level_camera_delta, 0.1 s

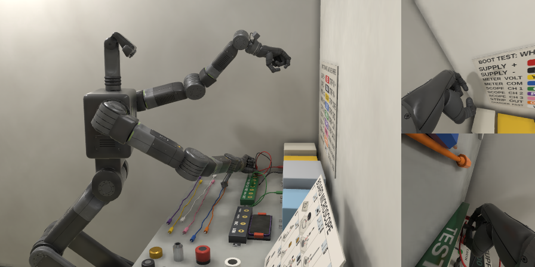R 242 550 1654, 89 41 20, -20 -4 98, 0, tips 15 37 104, 19 57 106, 6 45 62, -10 43 56, -22 42 51. L 346 81 1576, 39 90 -18, -89 33 -32, 8, tips 18 -30 106, 18 -64 108, 6 -43 74, -10 -40 66, -22 -39 59. Base. Camera 1339, -1 21 98, 100 5 0

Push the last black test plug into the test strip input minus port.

R499508499499501500501t505514493i503486492m500500500r500500500l501500500 L501500500500500500501t500500500i500500499m500500500r500500499l500500500 B500500500
